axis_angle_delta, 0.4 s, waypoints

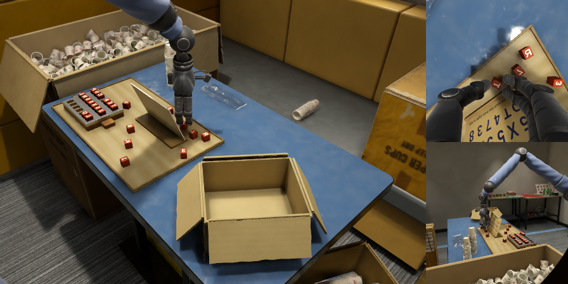R 541 -866 811, -2 1 -100, -99 -14 2, 23, tips 0 -24 177, 15 21 178, -15 22 178. Base. Camera -432 -1117 1492, 77 13 -62, 16 -99 0

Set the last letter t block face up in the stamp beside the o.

position: 0.2 0.1 -2.0; rotation: -0.66 -0.04 0.75 0.7; gripper: 1.5; thumb: 0.0 0.5 0.0; index: 0.0 -0.5 0.0; middle: 0.0 -0.4 0.0
base: 0.0 0.0 0.0
